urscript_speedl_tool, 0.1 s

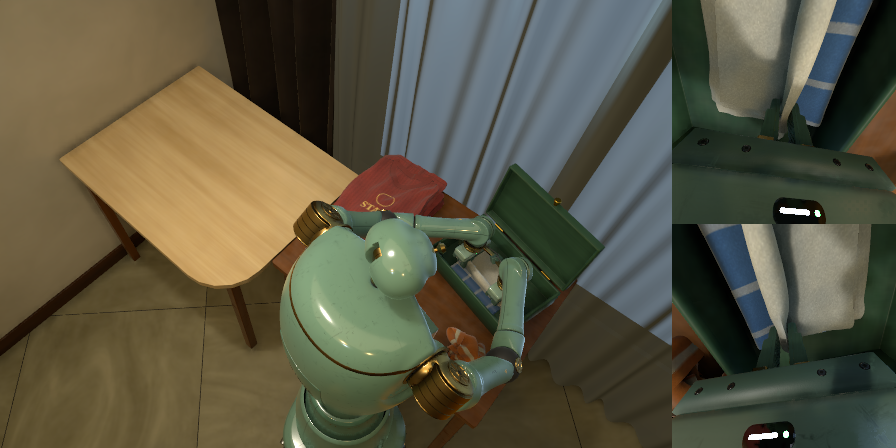R 538 1570 719, 2 100 2, 83 -3 55, 12. L 456 1571 853, 3 100 1, -83 3 -56, 13. Base. Camera 1615, 1 84 54, 100 -2 0

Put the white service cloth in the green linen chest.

speedl(in_tool([0.000, -0.020, -0.003, 0.03, 0.02, -0.08]), a=5) # right
rq_move(212) # right
speedl(in_tool([0.002, 0.024, -0.002, 0.00, 0.00, 0.00]), a=5) # left
rq_move(204) # left
set_base([0.000, 0.000, 0.00])
